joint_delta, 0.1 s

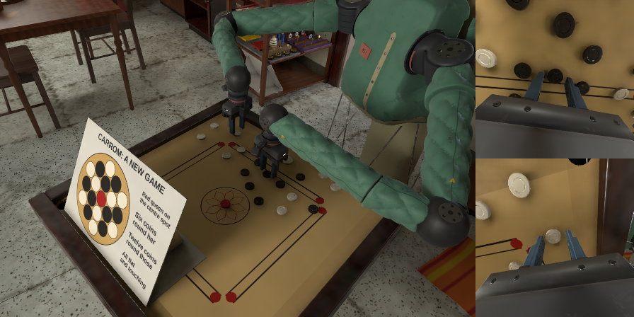R joints 77 38 -85 117 -101 91 -36, 657 -69 27, 0 0 -100, -92 -39 0, 42. L joints 64 49 -71 121 75 -98 84, 647 179 20, 1 0 -100, 27 -96 0, 42. Torso joints 460. Base. Camera 1083 918 819, -30 -69 -66, -92 38 2

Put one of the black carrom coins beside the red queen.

R500499500499500500500500 L496500498498494504498500 B500500500
